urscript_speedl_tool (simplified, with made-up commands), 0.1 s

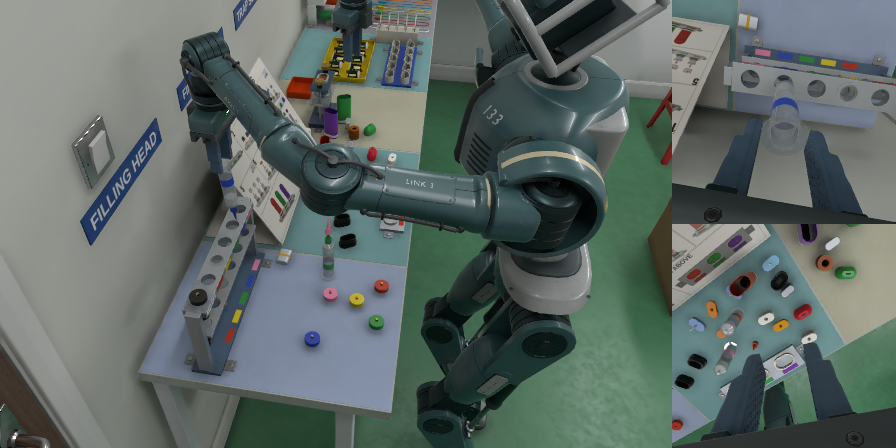R 42 673 1329, 1 100 0, 51 0 86, 32. L -210 647 859, -1 100 0, -25 0 -97, 35. Base. Camera 991, 0 69 73, 100 0 0

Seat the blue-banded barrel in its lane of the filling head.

right: speedl(in_tool([0.000, 0.000, 0.000, 0.00, 0.00, 0.00]), a=5)
right: rq_move(181)
left: speedl(in_tool([0.002, -0.001, 0.056, -0.03, -0.13, 0.00]), a=5)
left: rq_move(192)
set_base([0.000, 0.000, 0.00])
